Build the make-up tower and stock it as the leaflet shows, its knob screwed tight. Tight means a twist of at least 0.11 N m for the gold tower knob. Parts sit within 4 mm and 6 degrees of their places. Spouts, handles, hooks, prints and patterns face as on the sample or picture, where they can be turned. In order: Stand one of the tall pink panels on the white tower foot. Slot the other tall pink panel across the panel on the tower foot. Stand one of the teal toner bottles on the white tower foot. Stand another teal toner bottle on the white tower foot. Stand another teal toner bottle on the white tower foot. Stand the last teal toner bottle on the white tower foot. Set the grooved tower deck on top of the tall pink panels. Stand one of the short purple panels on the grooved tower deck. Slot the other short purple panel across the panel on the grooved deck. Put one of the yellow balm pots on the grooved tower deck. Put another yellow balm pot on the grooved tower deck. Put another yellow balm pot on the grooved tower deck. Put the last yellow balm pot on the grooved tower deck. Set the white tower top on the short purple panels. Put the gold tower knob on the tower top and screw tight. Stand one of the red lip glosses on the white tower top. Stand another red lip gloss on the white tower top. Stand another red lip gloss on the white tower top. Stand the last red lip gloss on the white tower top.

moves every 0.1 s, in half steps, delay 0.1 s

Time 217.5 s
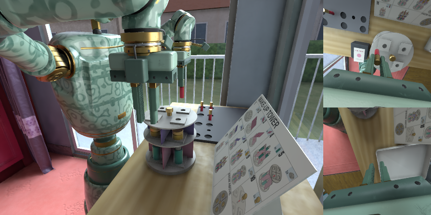C521 R494538324499600501597501476017e422490328 L516542411500600500468500405016e522481483

L420492435499482502500e449474432
L421500436500482500500e451488433
L433526443498484499500e470518439
L449550457498484499500e484532452
L472552477499488502500e494526471
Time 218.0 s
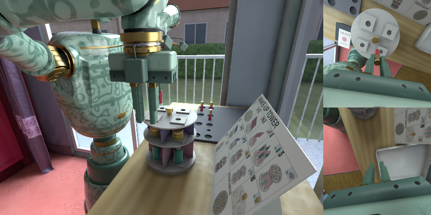C521 R493538324499600501597501476017e422490328 L493544393500600501487501401016e510481461

L491540492499492502500
L497522501
hold
hold
hold
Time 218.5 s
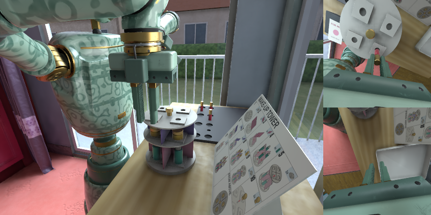C521 R494538324499600501597501476017e422490328 L491551391499600500492500400016e510484459

L500506500
L500510500
L500514500
L499514502
L499514502
L499514502
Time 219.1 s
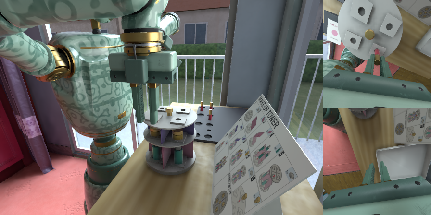C521 R494538324499600501597501476017e422490328 L491554390499600500492500400016e511485459

hold
hold
L498504499500500500513
hold
hold
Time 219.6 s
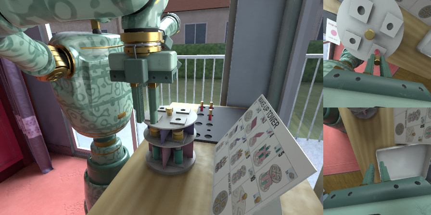C521 R494538324499600501597501476017e422490328 L491555390499600500492500400025e511486459

hold
L499498502
L499486502
L501468503
L507446508
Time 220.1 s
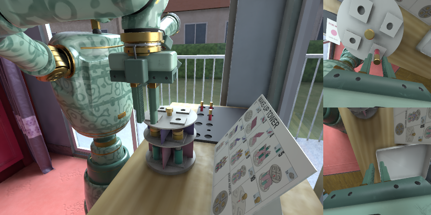C521 R494538324499600501597501476017e422490328 L491553390499600500492500400029e510484459

L515434518500500500504
L536462542500498500500e514468547
L556502567
L565530576500498500500
L565544576
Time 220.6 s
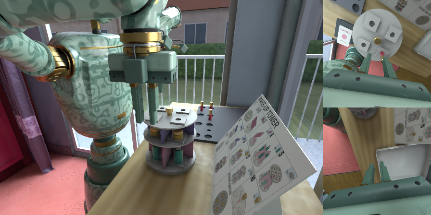C521 R493538324499600501597501476017e422490328 L499544399499600500493500400033e514479470

L563550575500498500500
L563550575e537522572
L563548575503498499500
L563548575503498499500
L564550574500498500500
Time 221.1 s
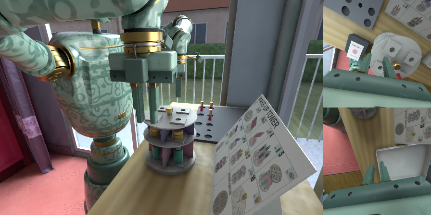C521 R494538324499600501597501476017e422490328 L517556420499600500495500400033e527486490

L564550574500496500500
L563548575
L563548575501498498500
L564550574
L564548574e499528562
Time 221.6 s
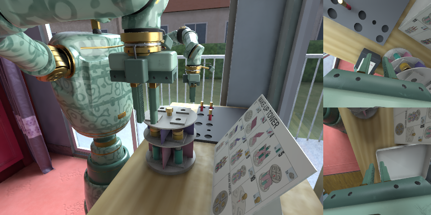C521 R494538324499600501597501476017e422490328 L537570442499600499497499400033e532500515

L563548575500498500500
L564548574
L564548574501498498500
L563548575501496498500
L562548573
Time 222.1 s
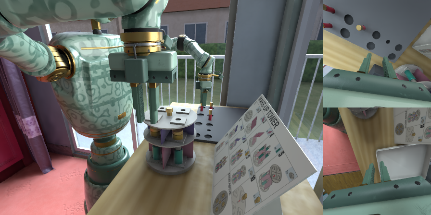C521 R494538324499600501597501476017e422490328 L553582460499600499499499400033e531508527

L558546568
L545534551e494516518
L529522533501498498500e498506508
L513510517e498498503
hold
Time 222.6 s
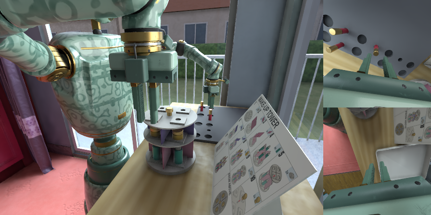C521 R494538324499600501597501476017e422490328 L568593476499600499501499400033e529515534

hold
hold
hold
hold
hold
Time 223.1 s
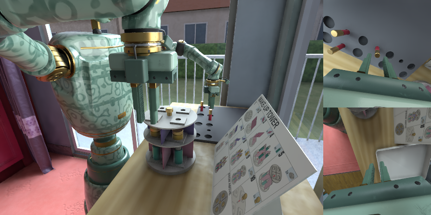C521 R494538324499600501597501476017e422490328 L568593476500600499501499400033e529514534

L499502497
hold
L500502500
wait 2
L499510502
L499522502
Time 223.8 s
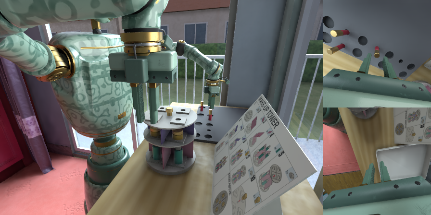C521 R494538324499600501597501476017e422490328 L568593476500600499501499400033e530514534

L498534499
L498542499
L500538500
L500528500
hold
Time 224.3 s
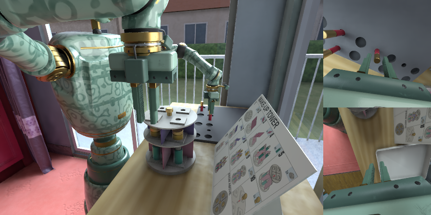C521 R494538324499600501597501476017e422490328 L568601476499600499501499400033e530519532

L499504502
hold
L497502501500500500481
L498502499
L500502500
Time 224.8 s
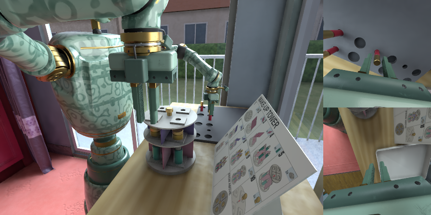C521 R494538324499600501597501476017e422490328 L568603476500600499501499400016e530520532

hold
L500494500500500500497
L500480500
L498456499500504500500
L497430498500512500500
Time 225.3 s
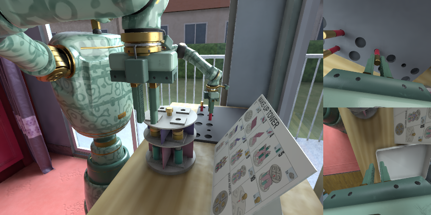C521 R494538324499600501597501476017e422490328 L568597476500600499499499400016e530517533

L493412492500518500500e494454510
L488406481500524500500
L480408466500528500500
L473414455500528500500
L465426441502528501500
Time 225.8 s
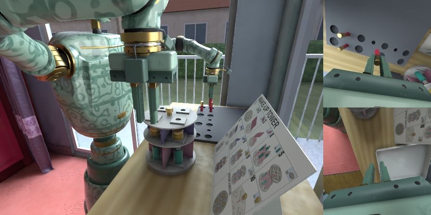C521 R494538324499600501597501476017e422490328 L563572469500600499477499403016e529506533

L458438429501528503500
Re502498501 L454452423499528502500e507462448
L451464417500528500500
L448470415500528500500
L449474413499528502500
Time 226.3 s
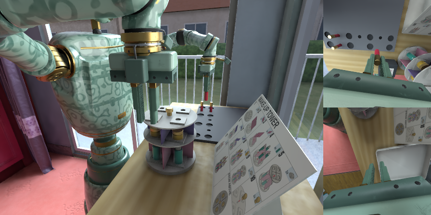C521 R494538324499600501597501476017e422490328 L552560450500600500453499412016e531499522

L449474413499528502500
L447474412500528500500
L448474415498528499500e491474423
L448474415498528499500
L448474415500528500500
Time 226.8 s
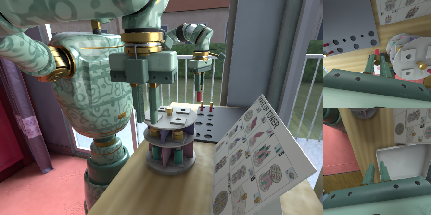C521 R494538324499600501597501476017e422490328 L537552426499600500431499428016e531493501

L449474413499528502500
L449476413497528501500
L449474413498528499500
L448474415500528500500
L448476415500528500500e451492412
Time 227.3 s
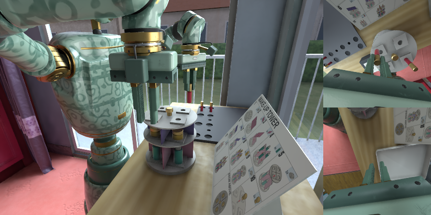C521 R494538324499600501597501476017e422490328 L521543399499600500412499452016e522491472

L452496419498528499500e453502422
L458526429498528499500
L471544451498522499500
L488544477498516499500
L498532496
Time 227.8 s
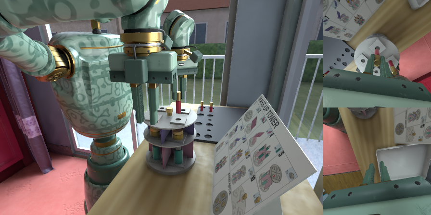C521 R494539324499600501597501476017e422490328 L512549383499600500404499473016e514497456

L501516503
hold
hold
L500502500500502500500
hold
L499504502
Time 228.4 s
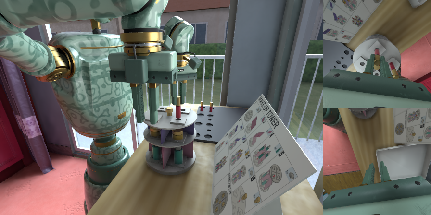C521 R494538324499600501597501476017e422490328 L512551383499600500403499474016e514499456

L499508502
L499512502
L499514502
L499514502
L498514499
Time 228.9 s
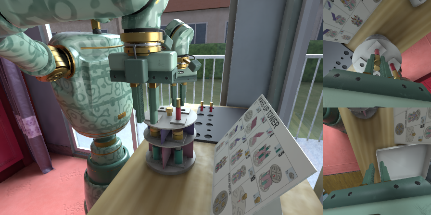C521 R494538324499600501597501476017e422490328 L512553383499600500403499474016e515500456

L498510499
hold
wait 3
L501504503
hold
hold
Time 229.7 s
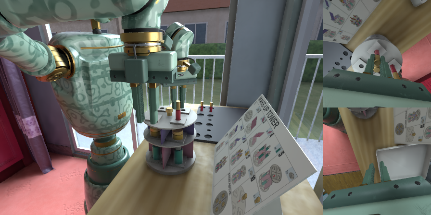C521 R493538324499600501597501476017e422490328 L512555383499600500403499474016e515501456

hold
L499504502500500500513
hold
hold
hold
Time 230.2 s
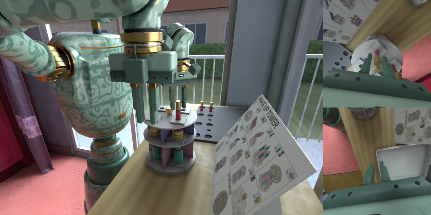C521 R494538324499600501597501476017e422490328 L512555383499600500403499474029e515501456

L497494501
L497480501
L501458503500498500500
L504436509500496500500
L512448532500492500500e508454535
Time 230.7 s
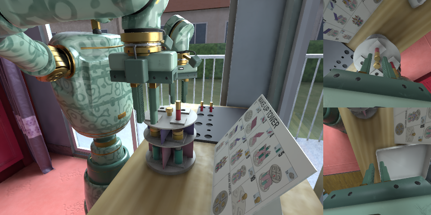C521 R494538324499600501597501476017e422490328 L512546384499600500404499473029e514496457

L524490567500484500500
L535522592500480500504
L538536598500480500500
L535540596502482501500
L534542593502482501500e534506589
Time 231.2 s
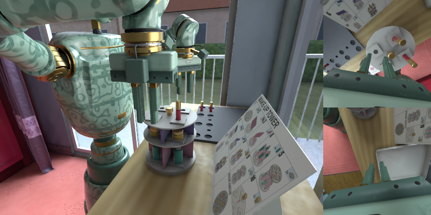C521 R494538324499600501597501476017e422490328 L521549407500600499410499457033e527494480

L534542593502480501500
L535540596502480501500
L535540596500480500500
L536540594500480500500
L536540594502480501500
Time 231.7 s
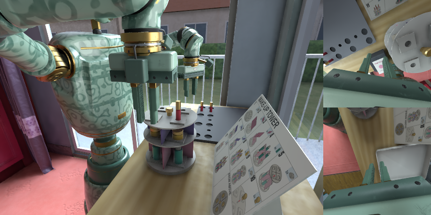C521 R494538324499600501597501476017e422490328 L530559430499600499419499442033e532498501

L534540593502480501500e498516584
L534540593502482501500e491516587
L535540592500482500500e487522583
L534540593500480500500
L534540593500480500500
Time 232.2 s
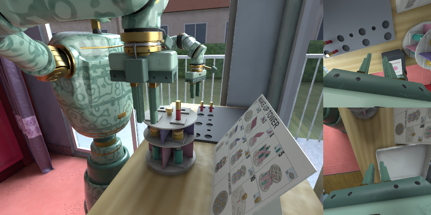C521 R494538324499600501597501476017e422490328 L542571458499600498432498426033e530506530

L537540593503480499500
L537540593503480499500
L534540593500480500500
L534538593500482500500
L537538593501482498500
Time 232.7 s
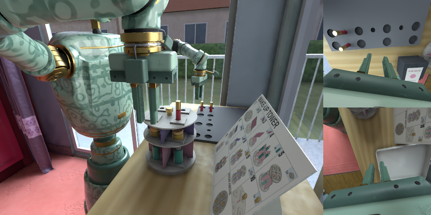C521 R494538324499600501597501476017e422490328 L552581484499600498447498415033e521514549

L537540593501480498500
L535538592500480500500
L533538588500482500500
L526532575501484498500
L519522555501488498500
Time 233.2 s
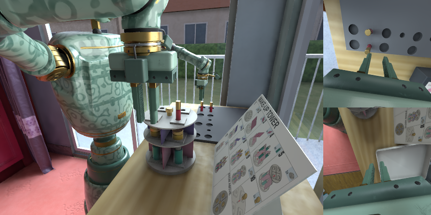C521 R494538324499600501597501476017e422490328 L561591506499600498462497407033e514518559

L511512529
L503506511
hold
hold
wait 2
L501502498500498500500
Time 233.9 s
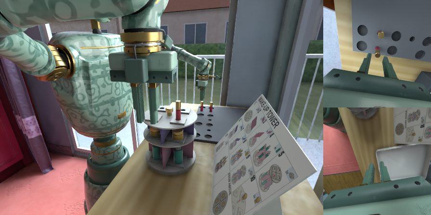C521 R494538324499600501597501476017e422490328 L563593512500600498466498406033e512519561

hold
hold
hold
L498512499
L498522499
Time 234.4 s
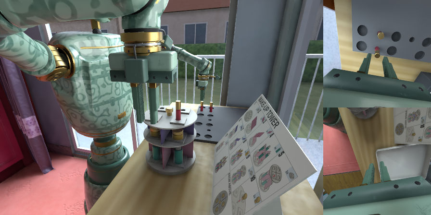C521 R494538324499600501597501476017e422490328 L563593511500600498467498406033e512519561

L498534499e505498496
L497542501
L500536500
L500526500
L500514500
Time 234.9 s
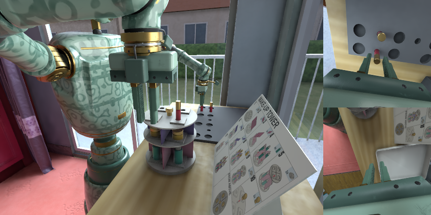C521 R494538324499600501597501476017e422490328 L563602511500600498467498406033e514520559

hold
hold
L497502501501502498481
hold
L500502500500500500500
L500502500
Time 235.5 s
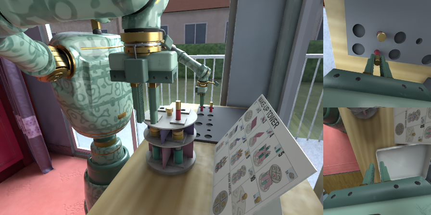C521 R494538324499600501597501476017e422490328 L563603511500600498466498406016e514520558

L500500500
L500488500500500500497
L497470498
L487452483500502500500
L477440464500504500500
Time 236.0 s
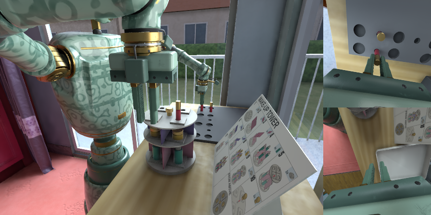C521 R494538324499600501597501476017e422490328 L563599511500600498466498406016e514520559

L464442442500506500500
L452452426500508500500
L449458420500508500500
L449460420499508502500e525474468
L449460420499508502500
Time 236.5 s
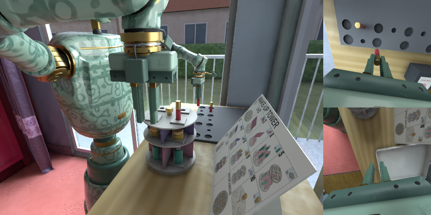C521 R494538324499600501597501476017e422490328 L552584495501600498460499408016e515516557

L447458419499506502500
L449460420499506502500
L449460420500508500500
L448458422500508500500e530460439
L448458422499508502500e527456428
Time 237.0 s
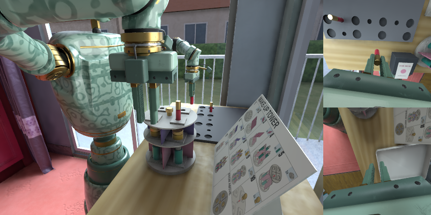C521 R494538324499600501597501476017e422490328 L538572473500600499454499411016e524509544

L449458420499508502500e521452427
L449458420499508502500e518456420
L448458422500508500500e513458417
L449458420500506500500e507456416
L449458420499506502500e500456419
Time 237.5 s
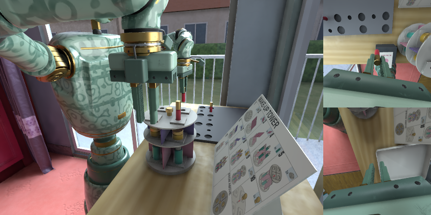C521 R494538324499600501597501476017e422490328 L523560451500600500447500415016e530497523

L449458420499508502500
L448458422498508499500
L448458422498508499500
L449460420499508502500
L448466422499508502500
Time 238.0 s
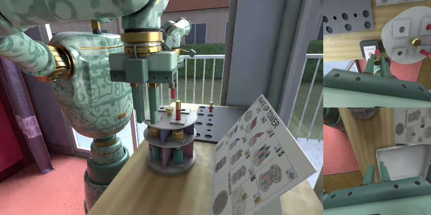C521 R494538324499600501597501476017e422490328 L508547427500600500441500419016e526484494

L453494429497506501500
L461524439498506499500e481502433
L477538464
L491538488500504500500
L500524500
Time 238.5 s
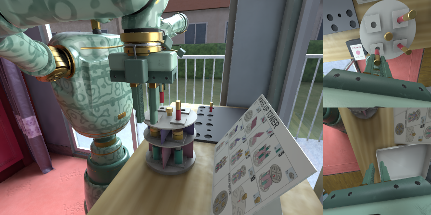C521 R493539324499600501597501476017e422490328 L497549411500600501436501423016e523485479

hold
L499504502497500501500
L499502502
hold
hold
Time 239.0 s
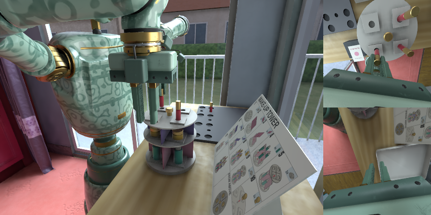C521 R494538324499600501597501476017e422490328 L498551411499600500436499423016e523486479

hold
L500506500
L500512500
L500514500
L500514500
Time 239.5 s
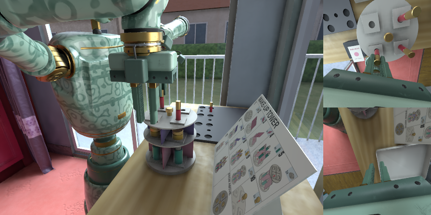C521 R494538324499600501597501476017e422490328 L498553411499600500436499423016e524487479

L499516502
L499514502
L500508500
hold
hold
L500502500500500500513
